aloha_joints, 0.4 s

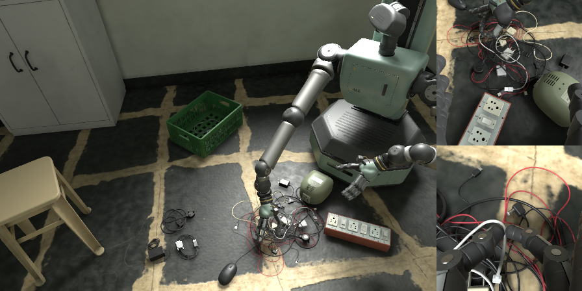R joints 65 -6 113 10 43 -25 -82, 755 -55 64, 41 59 -69, 89 -41 17, 0, tips 0 -15 145, 23 84 143, 0 3 147, -23 84 143. L joints 20 44 -17 134 -72 -28 171, 486 102 307, 50 -58 -64, -77 -64 -1, 126, tips 0 76 145, 23 -74 147, 0 -74 147, -23 -74 147. Torso joints 69. Camera 1421 383 1405, -48 -54 -69, -68 73 -9
[0.342, 0.771, -0.295, 2.339, -1.257, -0.489, 2.982, 1.00, 0.000, 0.076, 0.145, 0.023, -0.074, 0.147, 0.000, -0.074, 0.147, -0.023, -0.074, 0.147, 1.130, -0.109, 1.964, 0.171, 0.746, -0.440, -1.432, 0.00, 0.000, -0.015, 0.145, 0.023, 0.084, 0.143, 0.000, 0.003, 0.147, -0.023, 0.084, 0.143, 0.069]

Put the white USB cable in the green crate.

[0.343, 0.771, -0.295, 2.339, -1.257, -0.489, 2.983, 1.00, 0.000, 0.076, 0.145, 0.023, -0.074, 0.147, 0.000, -0.074, 0.147, -0.023, -0.074, 0.147, 1.039, -0.144, 1.516, 0.153, 0.451, -0.679, -0.950, 0.00, 0.000, -0.006, 0.142, 0.023, 0.089, 0.140, 0.000, -0.009, 0.140, -0.023, 0.089, 0.140, 0.068]
